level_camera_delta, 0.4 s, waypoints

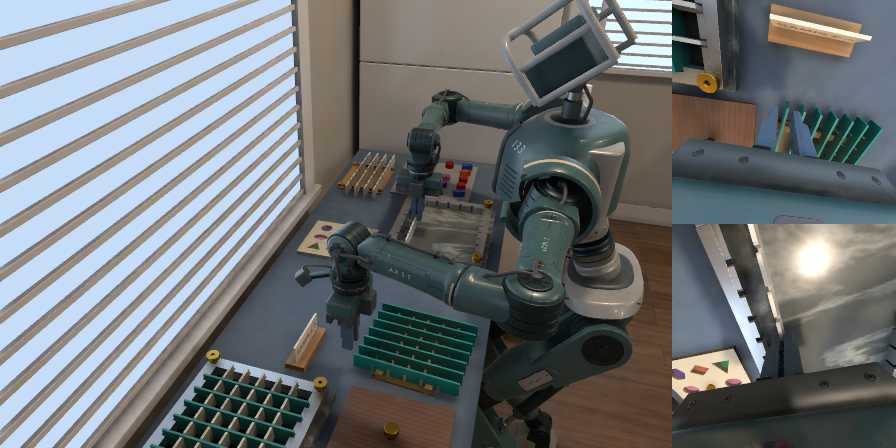R 202 738 1293, 0 100 0, 95 0 -32, 3. L 17 720 803, 0 100 0, 39 0 92, 17. Base. Camera 799, -1 51 86, 100 1 0

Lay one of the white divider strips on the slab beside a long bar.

R500510500500500500497 L500500501500501500500 B500500500
